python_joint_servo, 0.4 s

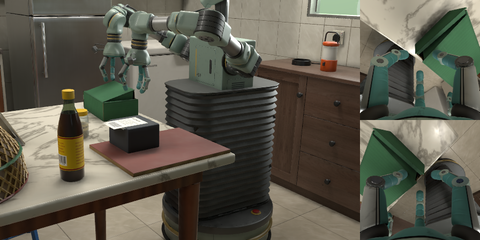R joints 121 28 -106 99 -95 97 23, 490 -108 118, 6 6 -100, -97 -25 -8, 55, tips 0 -38 146, 30 17 147, -30 17 147. L joints 121 29 -106 100 -96 97 25, 487 113 119, 7 -6 -100, 97 -21 8, 55, tips 0 37 146, 30 -17 147, -30 -18 146. Torso joints 136. Base. Camera 1145 1589 453, -48 -83 -27, -87 50 2
right.servo_j([2.104, 0.496, -1.853, 1.734, -1.663, 1.688, 0.394])
right.gripper.move(0.055)
right.move_thumb(0.000, -0.038, 0.146)
right.move_index(0.030, 0.017, 0.147)
right.move_middle(-0.030, 0.017, 0.147)
left.servo_j([2.107, 0.515, -1.849, 1.752, -1.669, 1.693, 0.428])
left.gripper.move(0.055)
left.move_thumb(0.000, 0.037, 0.146)
left.move_index(0.030, -0.017, 0.147)
left.move_middle(-0.030, -0.018, 0.146)
torso.move(0.136)
base.move(0.000, 0.000, 0.000)

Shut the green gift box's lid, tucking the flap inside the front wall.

right.servo_j([2.067, 0.364, -1.885, 1.593, -1.615, 1.763, 0.217])
right.move_thumb(0.000, -0.035, 0.147)
right.move_index(0.031, 0.017, 0.146)
left.servo_j([2.069, 0.382, -1.883, 1.609, -1.620, 1.767, 0.242])
left.move_thumb(0.000, 0.035, 0.146)
left.move_index(0.031, -0.017, 0.147)
